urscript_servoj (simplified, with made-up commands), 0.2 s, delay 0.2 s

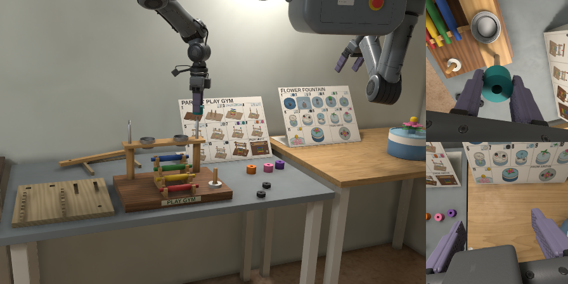R joints -6 -8 6 139 22 -107 -48, 408 -257 435, 47 17 -87, 34 -94 0, 94. L joints 53 82 -84 122 -65 -21 15, 293 401 292, 1 1 -100, 94 -33 0, 38. Torso joints 739. Base. Camera -1279 653 615, 94 -19 -28, -19 -98 3
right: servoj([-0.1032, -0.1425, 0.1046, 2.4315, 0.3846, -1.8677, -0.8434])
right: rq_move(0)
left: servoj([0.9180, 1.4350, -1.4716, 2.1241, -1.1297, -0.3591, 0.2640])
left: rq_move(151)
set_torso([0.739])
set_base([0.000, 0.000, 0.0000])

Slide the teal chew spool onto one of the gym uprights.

left: servoj([0.9029, 1.4230, -1.4790, 2.1040, -1.1074, -0.3672, 0.2495])
left: rq_move(251)
